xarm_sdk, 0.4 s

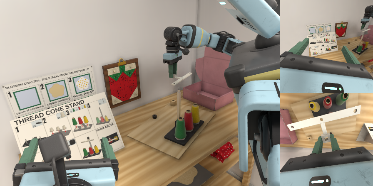R 458 -316 308, 0 0 -100, 21 98 0, 26. L 405 425 418, 72 -70 -7, -68 -68 -27, 110. Base. Camera 155 604 633, 45 -80 -40, -89 -46 -8
right.set_servo_cartesian([457.8, -316.4, 308.3, 179.9, 0.2, 167.8])
right.set_gripper_position(197)
left.set_servo_cartesian([405.4, 425.2, 418.2, -103.9, -73.7, -120.8])
left.set_gripper_position(850)
base.move(0.0, 0.0, 0.0)

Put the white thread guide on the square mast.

right.set_servo_cartesian([423.1, -285.3, 300.7, 179.9, -0.1, 167.9])
right.set_gripper_position(0)
left.set_servo_cartesian([405.4, 425.1, 418.3, -104.0, -73.7, -120.7])
